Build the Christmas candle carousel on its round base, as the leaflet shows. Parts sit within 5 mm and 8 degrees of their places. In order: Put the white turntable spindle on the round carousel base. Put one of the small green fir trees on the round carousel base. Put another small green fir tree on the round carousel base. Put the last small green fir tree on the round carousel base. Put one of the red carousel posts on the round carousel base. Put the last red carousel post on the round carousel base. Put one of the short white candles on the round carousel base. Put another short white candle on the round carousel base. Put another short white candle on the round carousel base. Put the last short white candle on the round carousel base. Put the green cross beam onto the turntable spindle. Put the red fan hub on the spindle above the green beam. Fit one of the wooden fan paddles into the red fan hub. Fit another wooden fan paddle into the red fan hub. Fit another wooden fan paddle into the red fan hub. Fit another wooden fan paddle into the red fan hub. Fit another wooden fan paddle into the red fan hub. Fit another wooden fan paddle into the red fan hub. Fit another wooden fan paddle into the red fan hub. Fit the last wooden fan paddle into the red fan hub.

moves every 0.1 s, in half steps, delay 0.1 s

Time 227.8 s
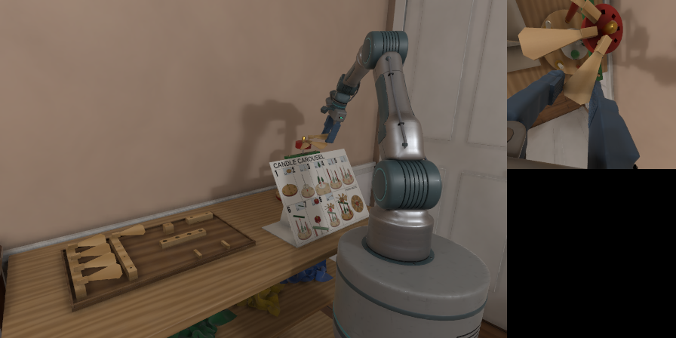C514 R583548599475590535485461591044e596467484

hold
R500498498500500502500
hold
hold
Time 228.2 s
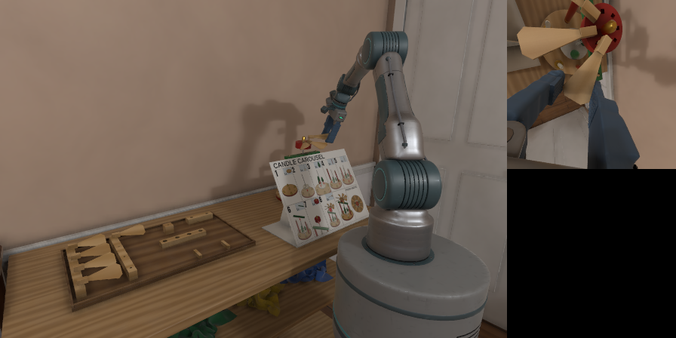C514 R584548600475590535486461591044e596468485

hold
R500500498500498500500
R500502498
R500504498
R500504496
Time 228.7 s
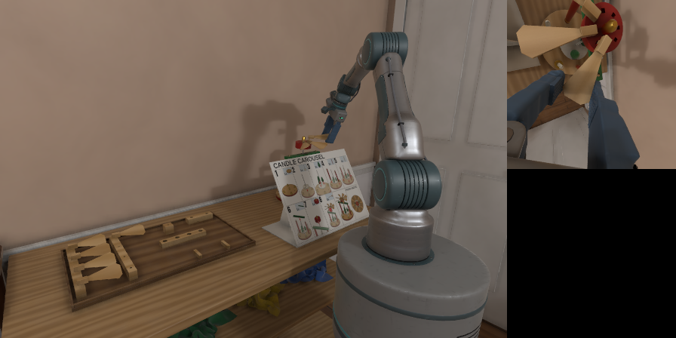C514 R584548600474590535485461591044e596468485

R500504496
R500506498
R498508498
R498510498
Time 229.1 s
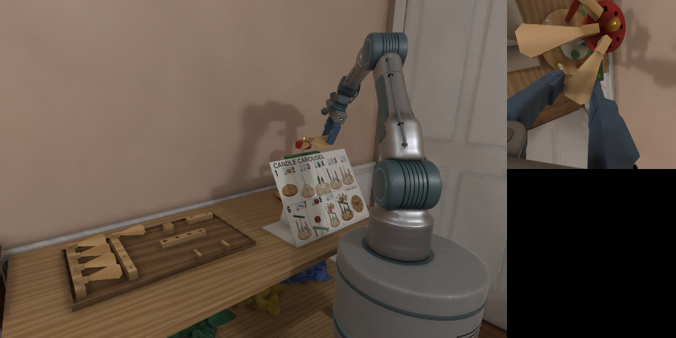C514 R584550600474590535485461591044e596468486

R498510498
R500510498
hold
hold
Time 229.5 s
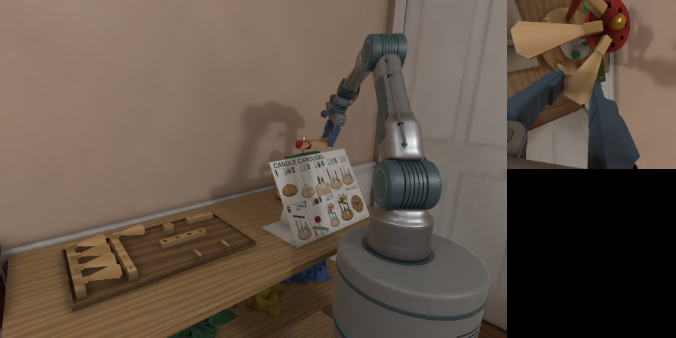C514 R584553600474590535485461591044e597469487

hold
hold
R500500486498514502500
R500504474498530504500
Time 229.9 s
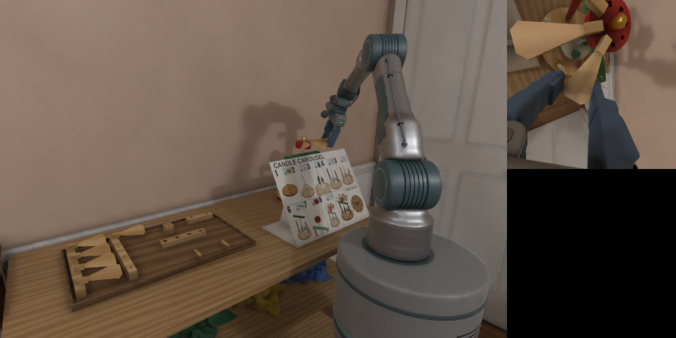C514 R584553600474590535488461591044e596468486

R499502460500546504500
R496500456502552502500
R492496455500552500500
R489496458500548500500
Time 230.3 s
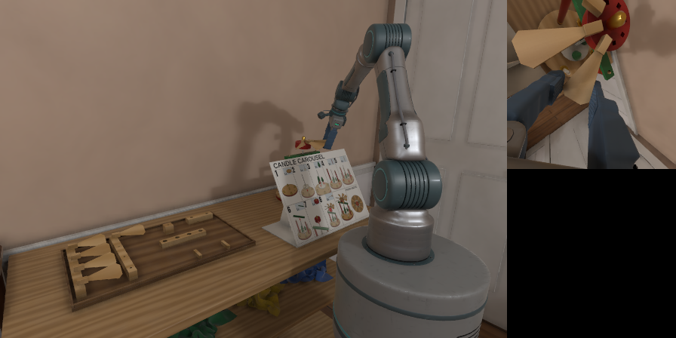C514 R583554592485589542520461590044e594462476

R485498461500548500500
R484498461500548500500
R481498463500546500500
R480498468498544501500
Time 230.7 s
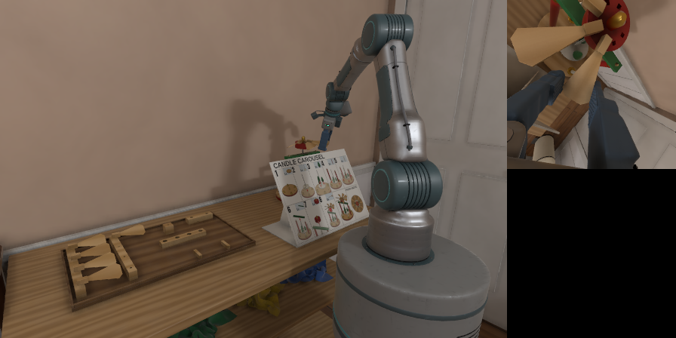C514 R580554585500589545548460578044e590459469

R480498472498538501500
R484498480499530501500
R493498490500508500500
R504496501498490499500
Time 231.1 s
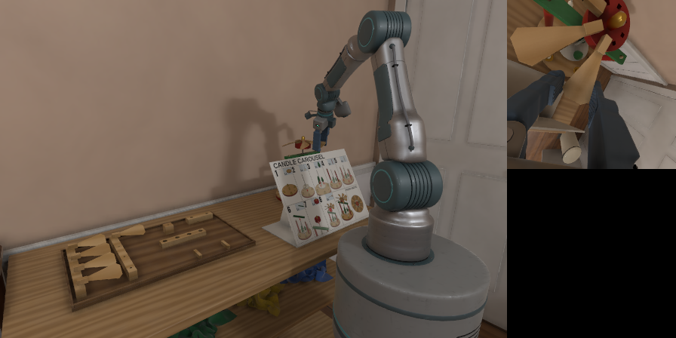C514 R577554581508589544562461568044e587459467

R507496504498486499500
R504498501
hold
hold
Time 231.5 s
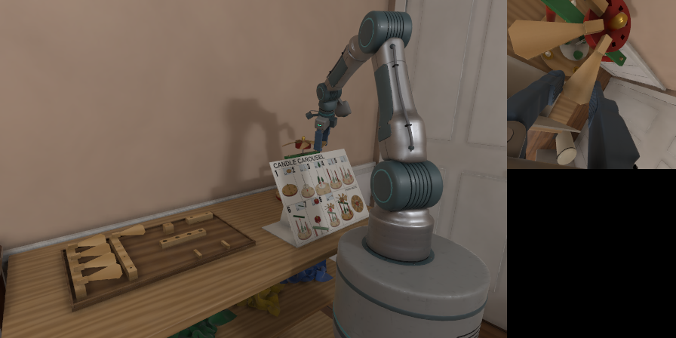C514 R578554582506590544558461572044e588459467

R499498499500500500510
R499498499500500500508
hold
hold
R500484497
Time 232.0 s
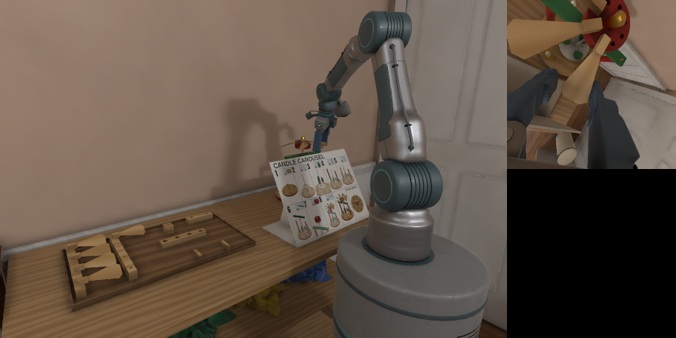C514 R578554582506590544558461572052e588459468

R501460499
R497432497500498500500
R487408493500496500500
R460416481500490500500
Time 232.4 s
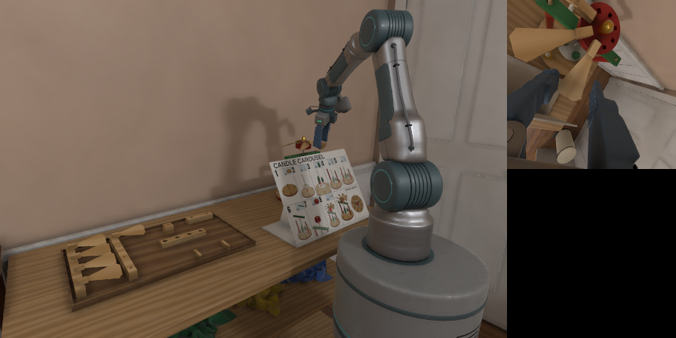C514 R578545582506590544557461572052e588457464

R425452463500482500500
R400496450500476500500
R390524446500474500500
R392536447500474500500
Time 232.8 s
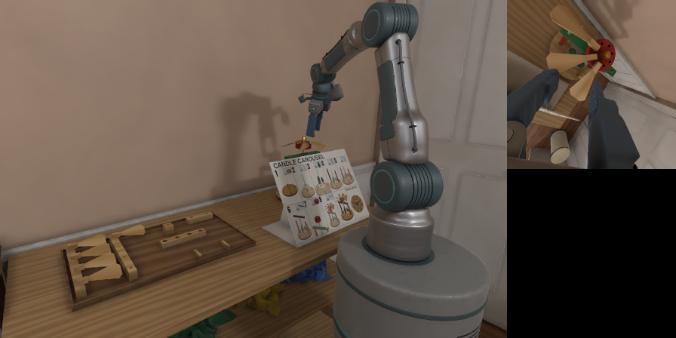C514 R563538575500590544548461579052e586455458

R394540448498474501500
R394540447498476501500
R396540445498476501500
R394540446498474501500
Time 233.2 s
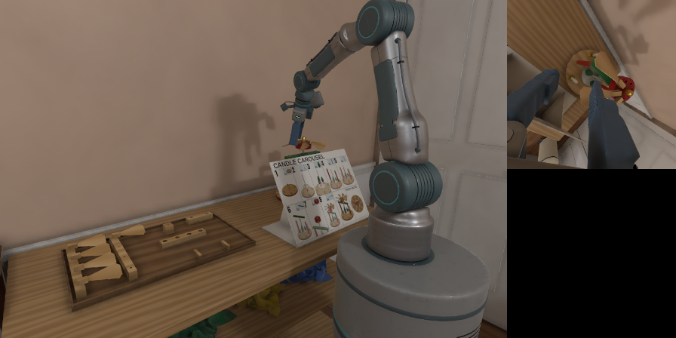C514 R541546565493590543533461586052e581455456

R395538447499474503500
R396540448499474503500
R395540446498474501500
R395538447498474501500
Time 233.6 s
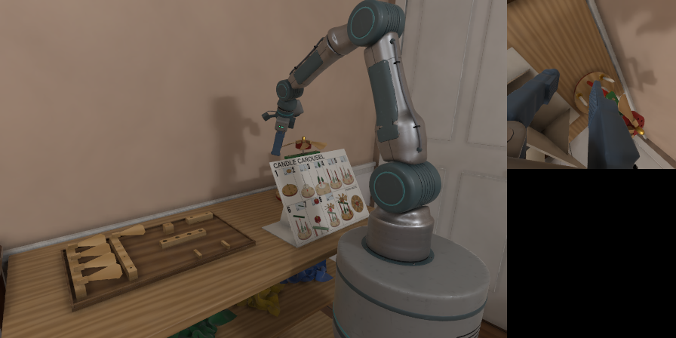C514 R520554555486590541518461590052e575457456

R395538447498474501500
R397538447499474502500
R396540447498474502500
R397540447498474502500
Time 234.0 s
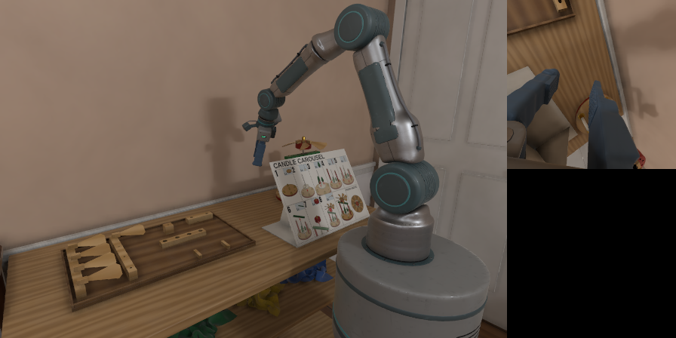C514 R499562545479590537501462593052e566459459

R397538449498474502500
R397538448498474502500
R398538448498474502500
R398540447498474500500
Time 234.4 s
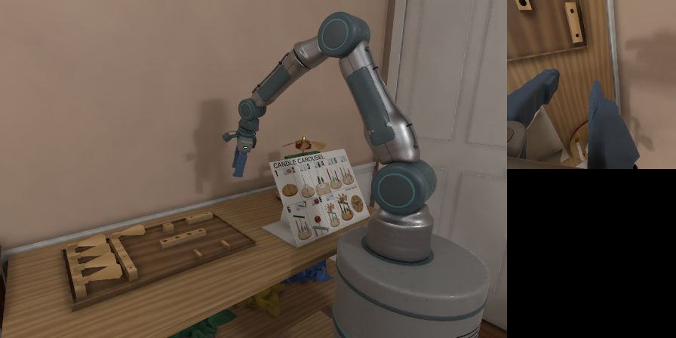C514 R478571535473591532485463592052e555464461

R399538449500474500500
R397538448500474502500
R398538449500474502500
R400538448498474502500
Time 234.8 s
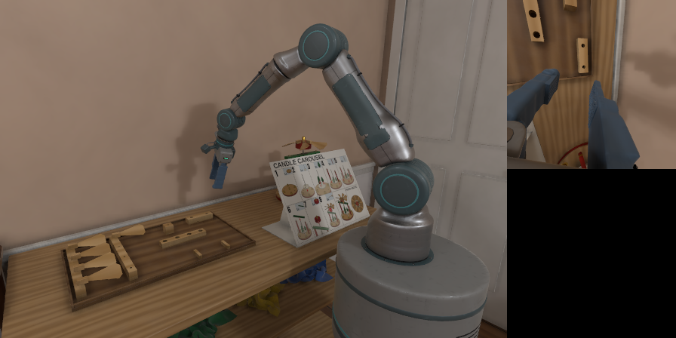C514 R457579524468591527469464588052e543471462

R399538449498476501500
R398538448499476502500
R399538450499474502500
R399538449499474502500
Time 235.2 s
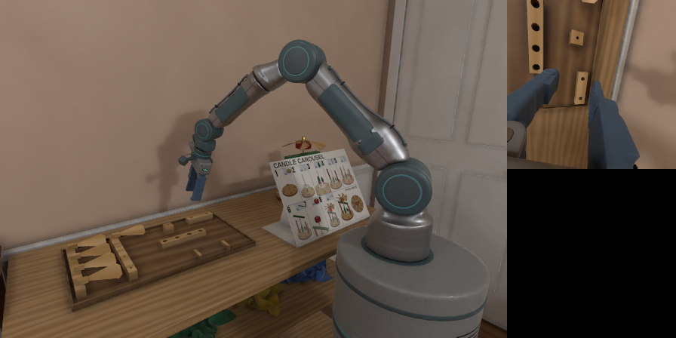C514 R436587514465591520454464581052e529482462

R400538450499474502500
R398538448499474502500
R398538449499474502500
R401536452499476502500
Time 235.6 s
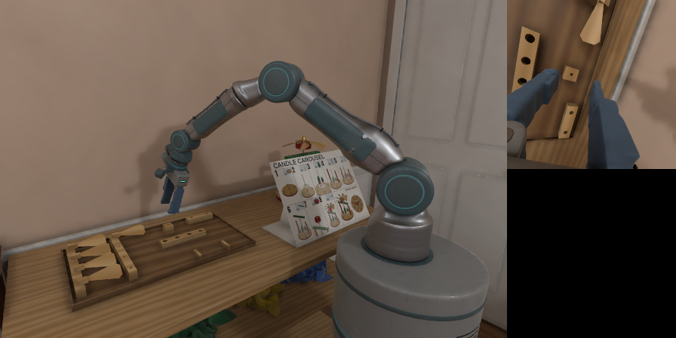C514 R415595504462592513440465572052e516496461

R405534451499476502500
R419528458499480502500
R440522470500484503500
R465512483500490503500
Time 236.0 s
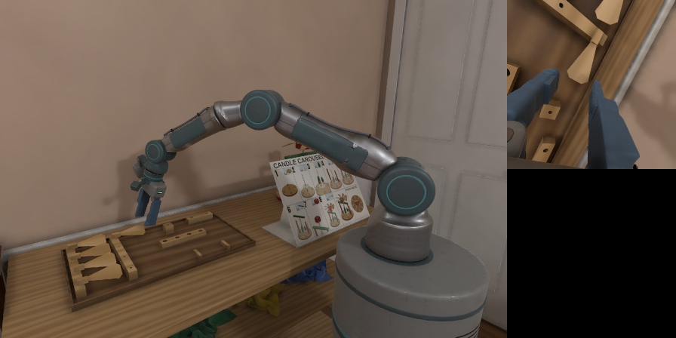C514 R397603495462592506429466562052e506513460

R487502494
hold
hold
R503496500
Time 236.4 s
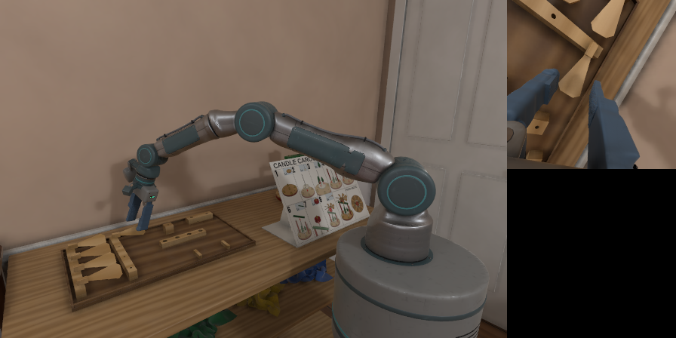C514 R394604493461592505428465560052e505515460

R503500500
R504516501501500501500
R507536501
R506540500501502501500
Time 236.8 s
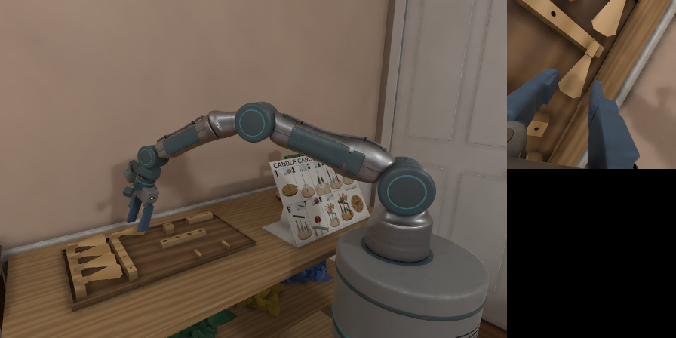C514 R394608494460592506428465560052e504517460

R507532498
R506516497
hold
hold
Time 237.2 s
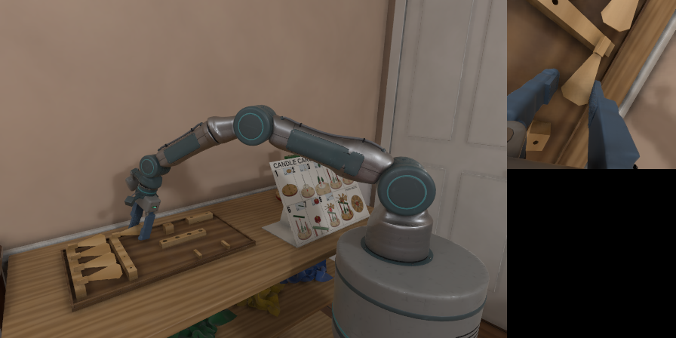C514 R394612493460591506428464560052e504518460

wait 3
R506494503
hold
R507494501
hold
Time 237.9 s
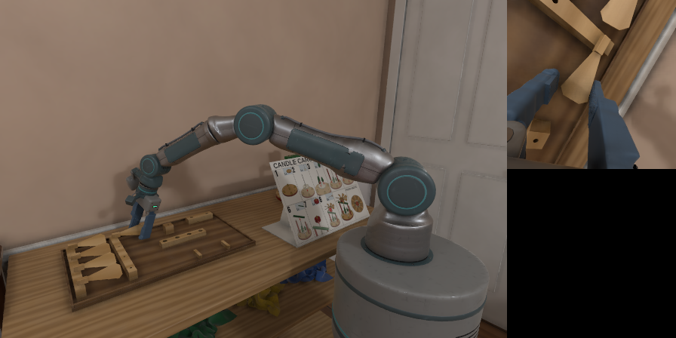C514 R395612494460591506428464560052e504518460

hold
hold
R503498500500500500460
R503498500501500501460
R503496500501500501460
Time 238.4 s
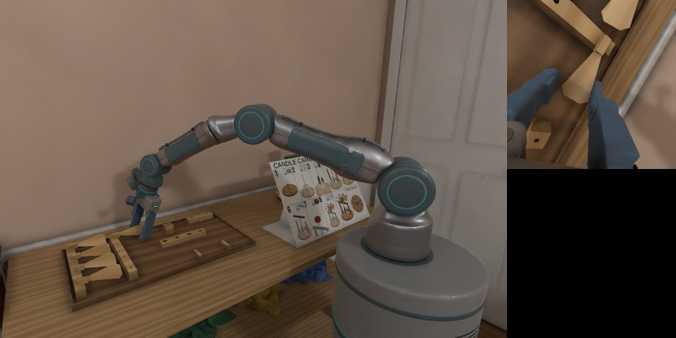C514 R395612494460591506428464560045e504517460

R503496500500500500490
R503490500500500500490
R503466500499500501490
R509442502
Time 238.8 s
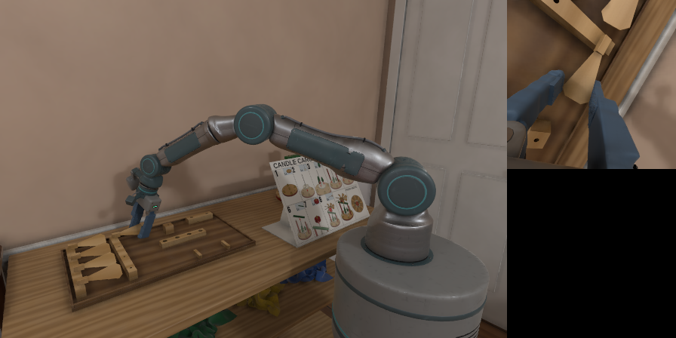C514 R395612494460591507428464560045e504516460

R530428514500504500500
R555434529500506500500
R580442542500508500500
R594450550501510498500
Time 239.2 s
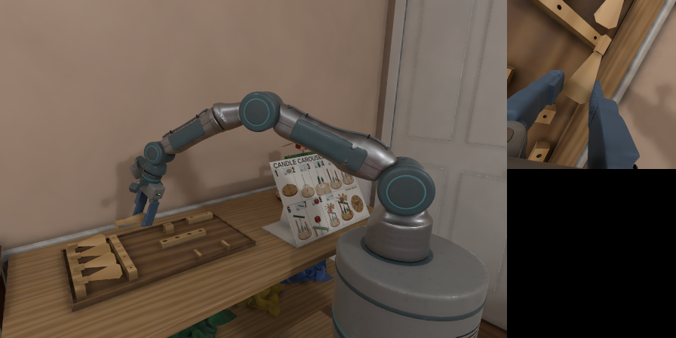C514 R402599498459591508430463562045e512502461

R601454554501512498500
R601454554501512498500
R599456555501512498500
R599456554501512498500
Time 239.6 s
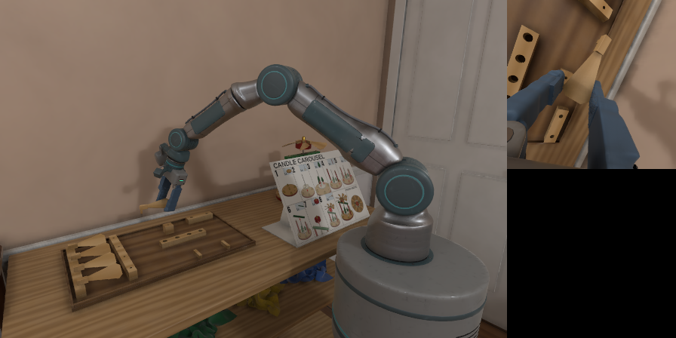C514 R421590508460591512436463567045e525487464

R601456555501512498500
R601454554501512498500
R600454555501512498500
R600456555501512498500
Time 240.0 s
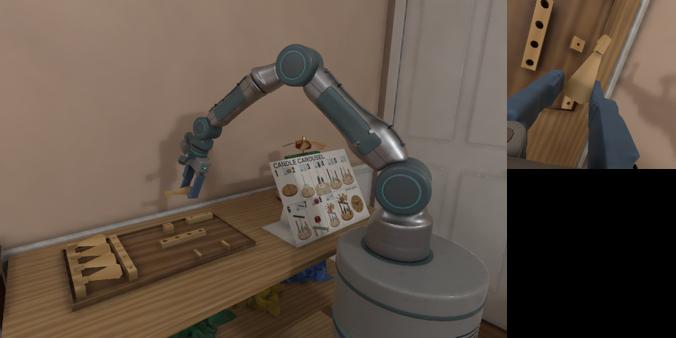C514 R441582519461591515441463572045e538476465

R600456555501512498500
R599456553501512498500
R599454553501512498500
R601456554501512498500
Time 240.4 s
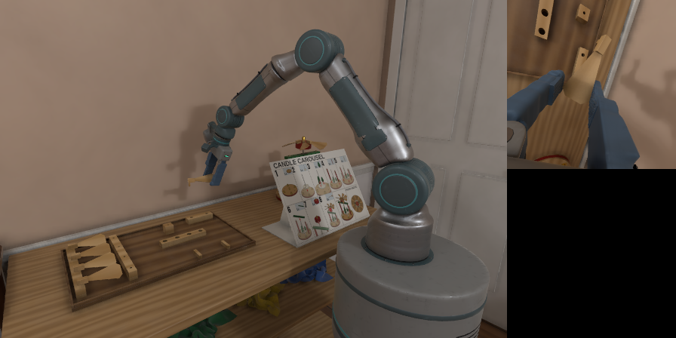C514 R460574530463591519447462576045e550468465

R600456555501512498500
R600456555501512498500
R601456555503512499500
R601456555503512499500
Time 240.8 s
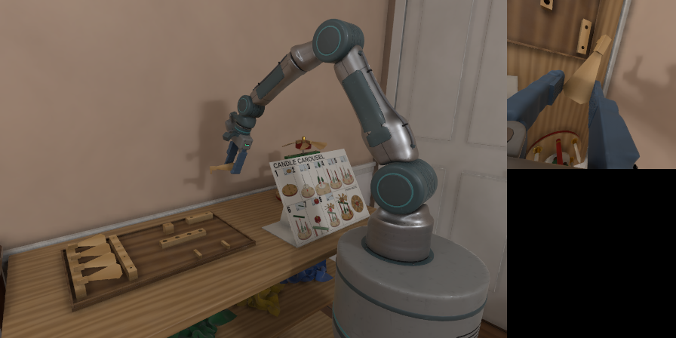C514 R480565541465591522453462580045e562463465

R599456553503512499500
R599456555501512498500
R600456555501512498500
R600456555501512498500
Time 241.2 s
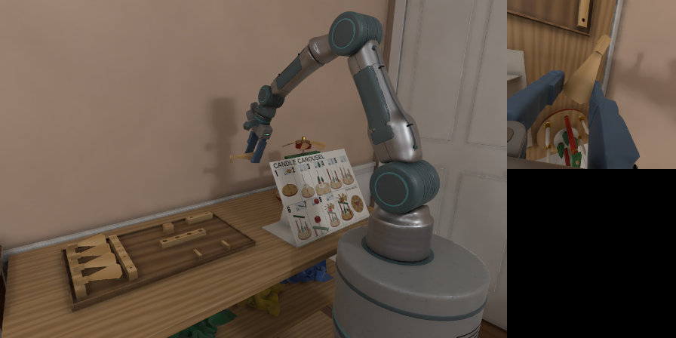C514 R500557552467591526460462583045e571460464

R599456552502512499500
R599456554502512499500
R598456553502512499500
R598458555500512498500
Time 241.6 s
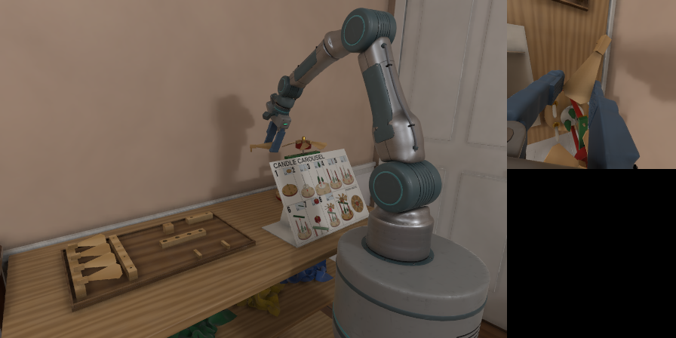C514 R520549563469591529467461586045e579458464

R599456553500512498500
R600456553500512498500
R599456553502512498500
R597456553502512498500
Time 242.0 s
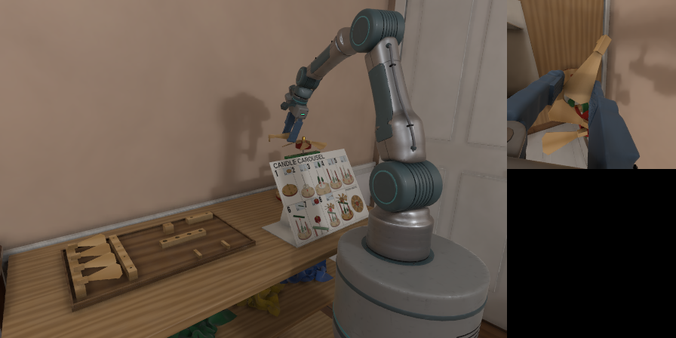C514 R540540574472591531473461588045e584458466

R598456553502512498500
R597458552502512498500
R598460552502514498500
R599464552502514498500
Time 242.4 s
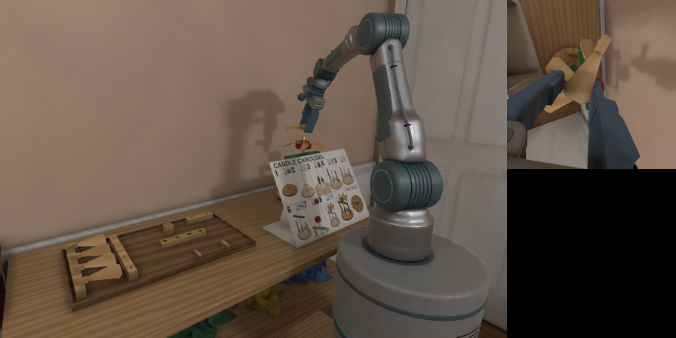C514 R560532585475591534480461590045e589460471

R600480554502512498500
R595504551502510498500
R574546540502510500500
R548572523
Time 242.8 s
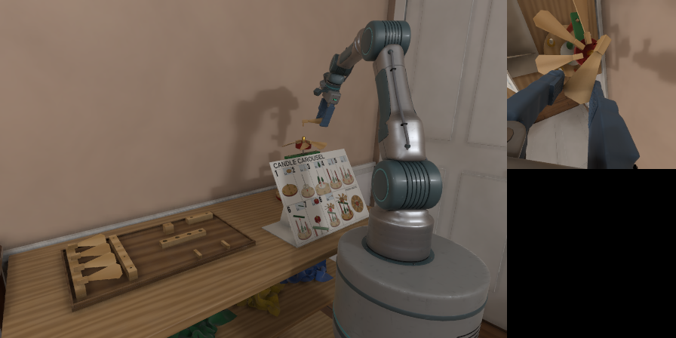C514 R580530596479591536487460591045e594464479

R520578507
R506558500
R500530496500502498500
hold
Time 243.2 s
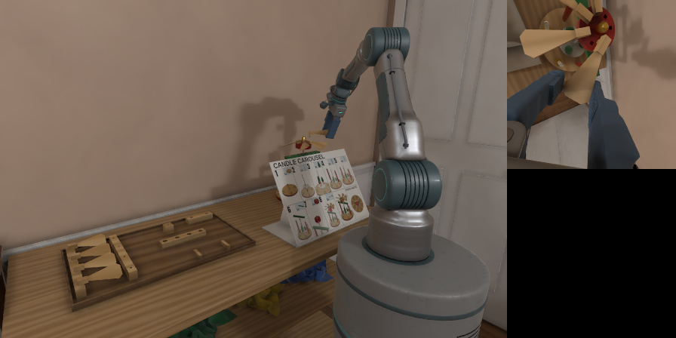C514 R584544599479590538489460591045e595466482

hold
hold
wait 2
R496498494
hold
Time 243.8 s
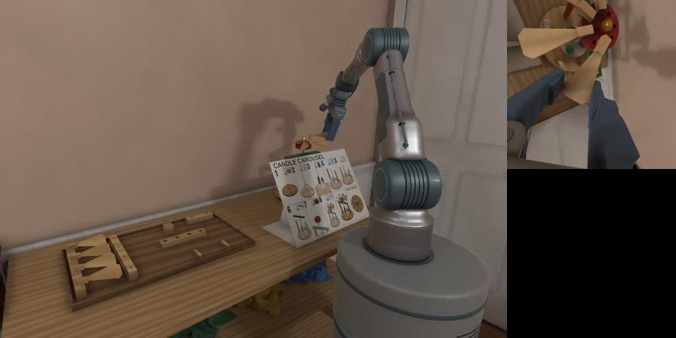C514 R584545599480591537490460591045e595466482

R496498494
hold
hold
hold
R500502498502498498500
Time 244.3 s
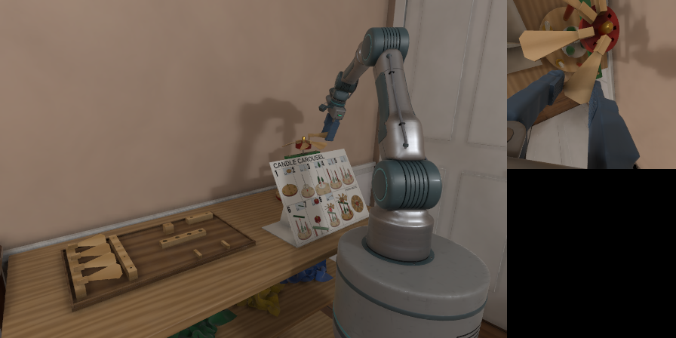C514 R583545598480591537490460591045e595466481

R500506498502498496500
R500508498
R500506498
R500504498
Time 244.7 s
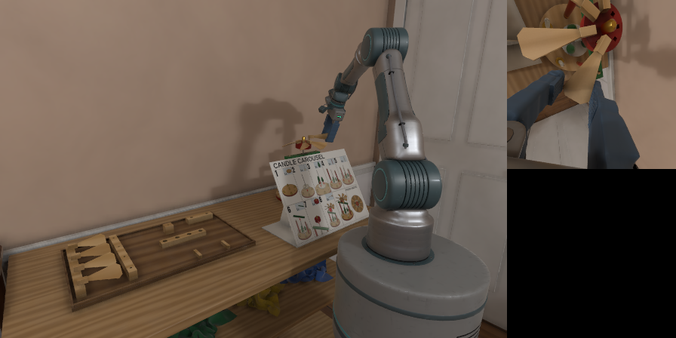C514 R584547598481591538488460591045e595466482

R500504498
R500504498
R498508498
R500508498
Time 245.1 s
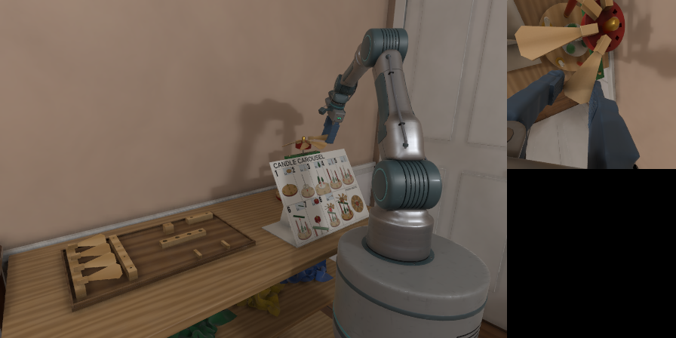C514 R584549599481591538488460591045e595466482

R500510498
R500510498
R500510498
hold
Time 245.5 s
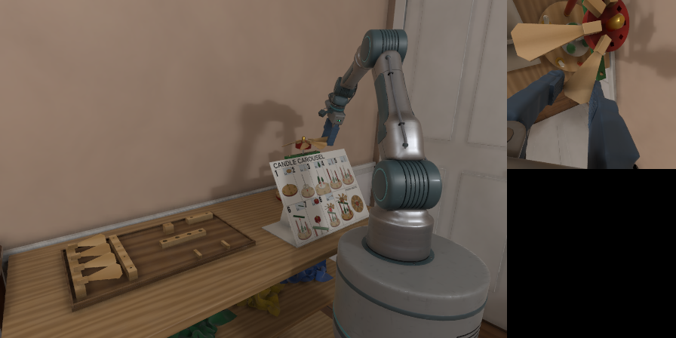C514 R584551599481591538488460591045e595467483

R500500496
hold
hold
hold
R499500486500514500500
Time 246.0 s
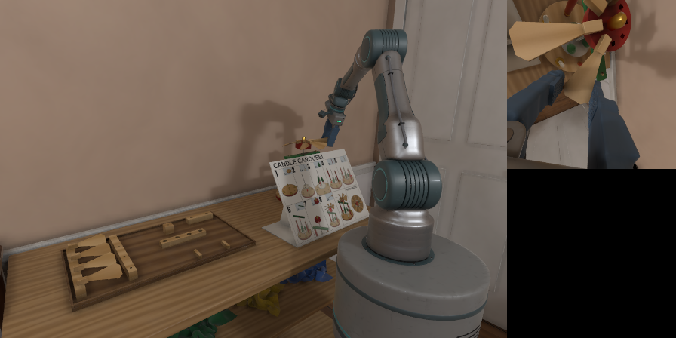C514 R584552599481591538488460591045e595467483

R501502474498530502500
R497500462500544502500
R496498458500550500500
R493498459500550500500
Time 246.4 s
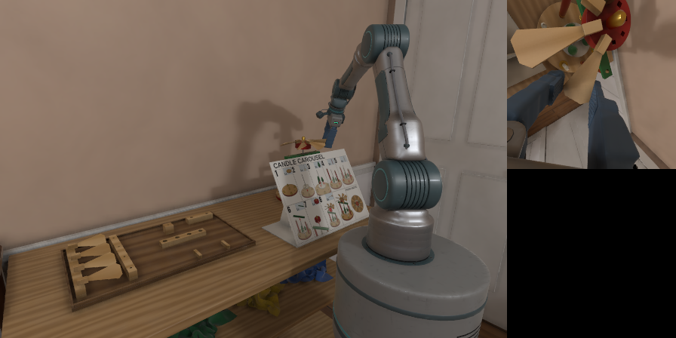C514 R584552593490590542513460591045e593463476

R489498461500548500500
R486498462500548500500
R482498462498546501500
R482496464498544501500
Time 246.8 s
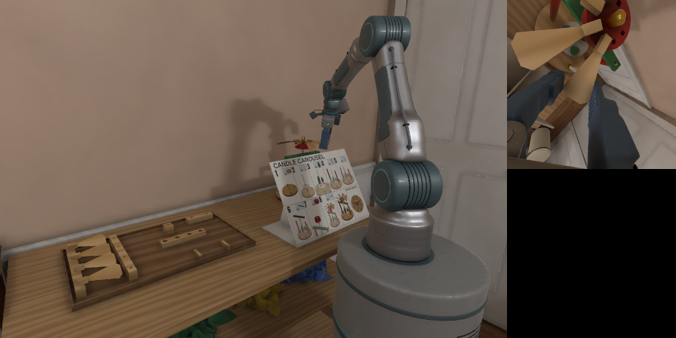C514 R581553586504590543542460581045e589460470

R481496469500542500500
R482498473500536500500
R483498480500528500500
R494498492499508502500
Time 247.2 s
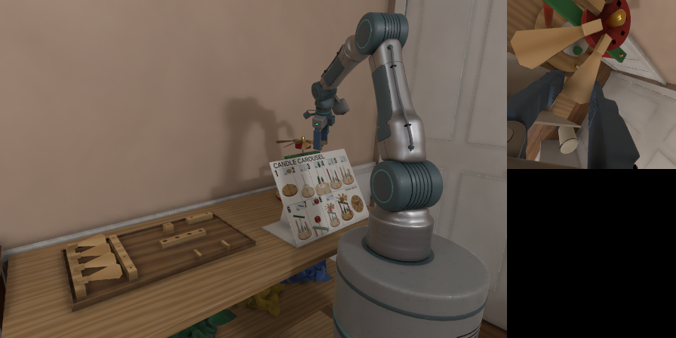C514 R578553581515590540561460568045e586459468

R505496504498490499500
R508496506500486500500
R503496503500492500500
hold
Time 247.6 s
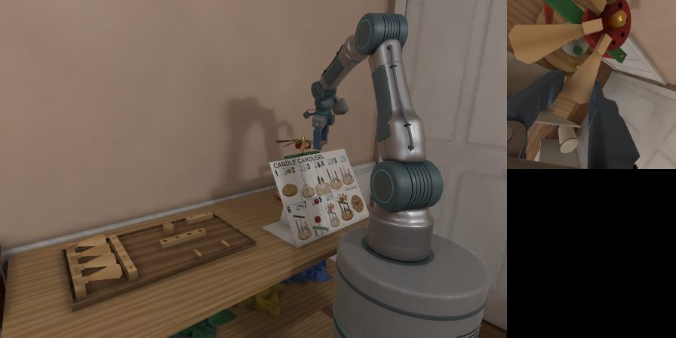C514 R578552582512591541557460572045e587459469

hold
hold
R500498497500500500510
R500498497500500500507
hold
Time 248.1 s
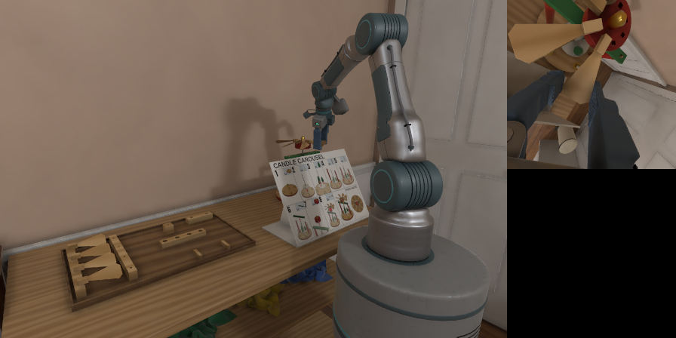C514 R578552582512591540557460572052e586459469

hold
R500484497
R501460499
R497430497
